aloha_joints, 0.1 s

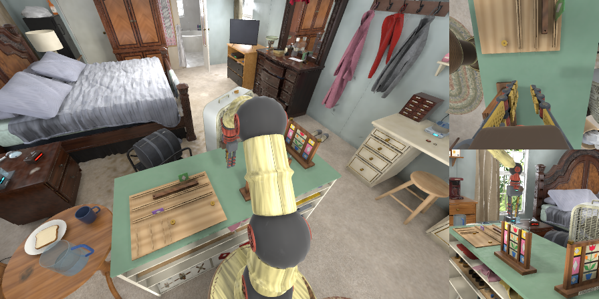R joints 30 12 31 86 0 51 -105, 532 -292 235, -1 0 -100, 97 -26 -1, 30. Torso joints 297. Base. Camera 42 136 953, 56 -45 -69, -63 -78 0
[0.526, 0.210, 0.539, 1.502, -0.008, 0.893, -1.830, 0.23, 0.297, 0.000, 0.000, 0.000]

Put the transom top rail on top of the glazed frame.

[0.440, 0.237, 0.551, 1.492, 0.003, 0.858, -1.755, 0.23, 0.297, 0.000, 0.000, 0.000]
